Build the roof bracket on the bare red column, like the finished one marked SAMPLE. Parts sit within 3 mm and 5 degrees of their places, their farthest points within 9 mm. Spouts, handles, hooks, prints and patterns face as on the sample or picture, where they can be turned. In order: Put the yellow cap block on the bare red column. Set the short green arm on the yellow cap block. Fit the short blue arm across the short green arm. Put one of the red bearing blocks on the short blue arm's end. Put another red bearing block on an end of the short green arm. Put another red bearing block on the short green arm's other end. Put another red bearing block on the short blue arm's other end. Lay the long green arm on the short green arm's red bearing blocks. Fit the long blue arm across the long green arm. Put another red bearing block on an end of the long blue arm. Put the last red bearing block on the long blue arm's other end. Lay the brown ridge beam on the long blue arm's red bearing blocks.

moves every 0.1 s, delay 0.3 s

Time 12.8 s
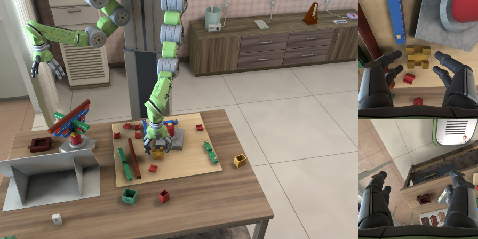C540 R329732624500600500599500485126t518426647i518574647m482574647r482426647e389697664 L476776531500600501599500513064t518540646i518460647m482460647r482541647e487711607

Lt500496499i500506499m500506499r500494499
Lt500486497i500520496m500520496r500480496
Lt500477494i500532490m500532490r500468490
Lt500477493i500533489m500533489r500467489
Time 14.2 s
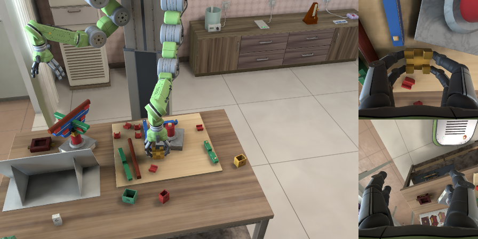C540 R329732624500600500599500485126t518426647i518574647m482574647r482426647e389697664 L476780531500600500599500513049t518532646i518468646m482468646r482532646e487711607

L510455520500504500500
L514455525501506500500
L517457530501507500500
L518463533501507500500
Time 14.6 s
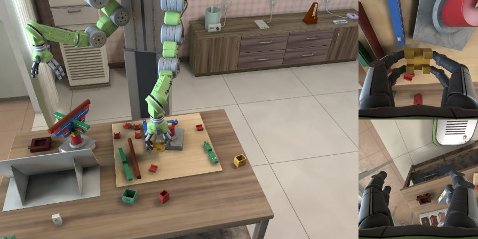C540 R329732624500600500599500485126t518426647i518574647m482574647r482426647e389697664 L477768534500600499599500511049t518533646i518468646m482468646r482533646e488712610

L519476535501508500500
L519490535501508499500
L514500526501506499500
L508504514501503500500
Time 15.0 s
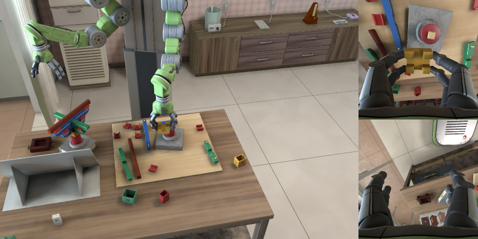C540 R329732624500600500599500485126t518426647i518574647m482574647r482426647e389697664 L484750546499600499600501501049t518533646i518468646m482468646r482533646e491711620

L504504506
L501504502501501500500
hold
hold
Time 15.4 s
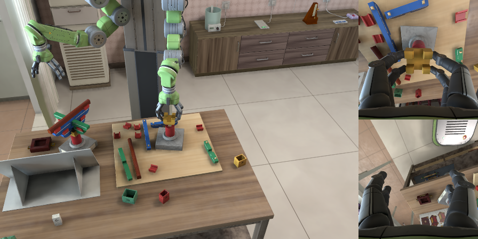C540 R329732624500600500599500485126t518426647i518574647m482574647r482426647e389697664 L490748557500600499600500492049t518533646i518468646m482468646r482533646e493712629

hold
L501503502
L500507502
L500508501
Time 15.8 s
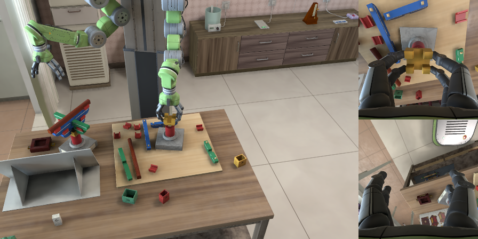C540 R329732624500600500599500485126t518426647i518574647m482574647r482426647e389697664 L490749557500600500600500491049t518533646i518468646m482468646r482533646e493712630

L500508500e500502501
L500508500e500501501
L500512501e500503503
L501515501
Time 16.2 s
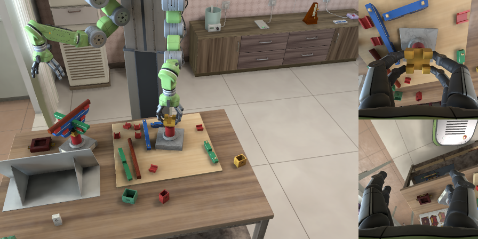C540 R329732624500600500599500485126t518426647i518574647m482574647r482426647e389697664 L490752558500600500600500491049t518533646i518468646m482468646r482533646e493714630

L501515501
L501512501
L501508502
L501505501
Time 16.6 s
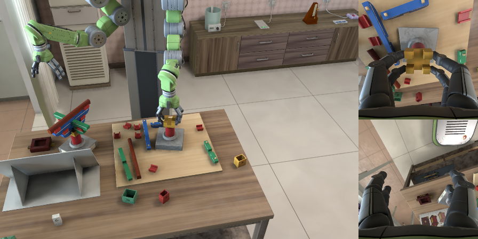C540 R329732624500600500599500485126t518426647i518574647m482574647r482426647e389697664 L490754557500600499600500491049t518533646i518468646m482468646r482533646e493714631

L500502501
L500501501
hold
hold
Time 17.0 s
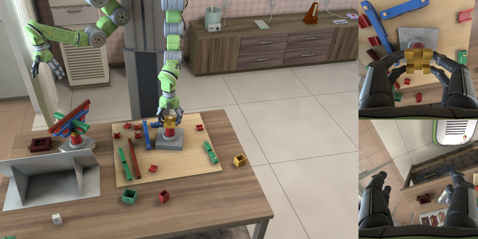C540 R329732624500600500599500485126t518426647i518574647m482574647r482426647e389697664 L490754557500600499600500491049t518533646i518468646m482468646r482533646e493714631

Lt500490498i500515497m500516497r500484497
L501500501t500496499i500505499m500505499r500494499
Lt500501500i500499500m500499500r500501500
L501500501t500501500i500499500m500499500r500501500
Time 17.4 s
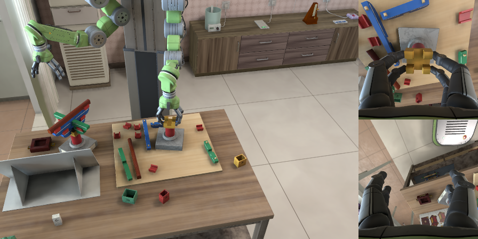C540 R329732624500600500599500485126t518426647i518574647m482574647r482426647e389697664 L490754557500600500600500491049t518533646i518468646m482468646r482533646e493714631

L500494501t500502500i500499500m500499500r500502500
L501485501t500502500i500498500m500498500r500502500
L503473500500499500500t500506500i500494500m500494500r500506500
L508467498500498500500t500505500
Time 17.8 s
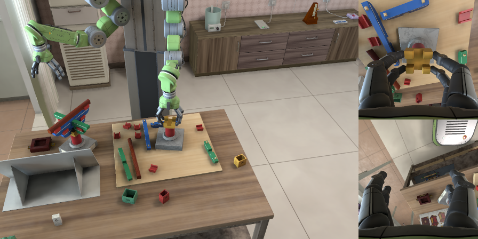C540 R329732624500600500599500485126t518426647i518574647m482574647r482426647e389697664 L490754557500600500600500491053t518535646i518466646m482466646r482535647e493714631

L522477491500495500500i500496500m500496500r500504500
L536492484500492500500
L542507481500491500500
L541519481500491499500
